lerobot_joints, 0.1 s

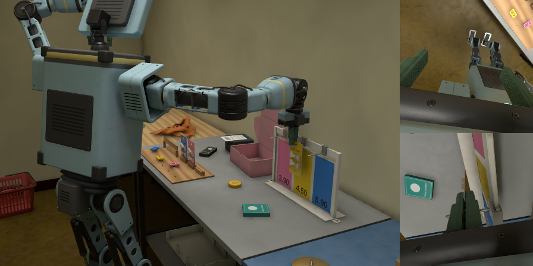R joints 114 95 -102 82 87 -92 -71, 308 -685 232, 0 -2 -100, 85 -52 1, 2. L joints 2 137 50 109 -33 100 -130, 269 247 557, 0 0 -100, 0 -100 0, 110. Torso joints 510. Base. Camera -1227 -1265 747, 80 52 -28, 54 -84 0
{"right_j1.pos": 114.0, "right_j2.pos": 94.8, "right_j3.pos": -101.6, "right_j4.pos": 82.4, "right_j5.pos": 87.4, "right_j6.pos": -92.3, "right_j7.pos": -70.8, "right_grip.pos": 2, "left_j1.pos": 1.8, "left_j2.pos": 136.6, "left_j3.pos": 50.3, "left_j4.pos": 108.9, "left_j5.pos": -33.2, "left_j6.pos": 100.4, "left_j7.pos": -130.2, "left_grip.pos": 100, "t1.pos": 509.8, "forward.pos": 0.0, "left.pos": 0.0, "turn_left.pos": 0.0}

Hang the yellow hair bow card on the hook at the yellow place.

{"right_j1.pos": 114.0, "right_j2.pos": 94.8, "right_j3.pos": -101.6, "right_j4.pos": 82.4, "right_j5.pos": 87.4, "right_j6.pos": -92.4, "right_j7.pos": -70.4, "right_grip.pos": 14, "left_j1.pos": 1.8, "left_j2.pos": 136.6, "left_j3.pos": 50.3, "left_j4.pos": 108.9, "left_j5.pos": -33.2, "left_j6.pos": 100.4, "left_j7.pos": -130.2, "left_grip.pos": 100, "t1.pos": 509.8, "forward.pos": 0.0, "left.pos": 0.0, "turn_left.pos": 0.0}
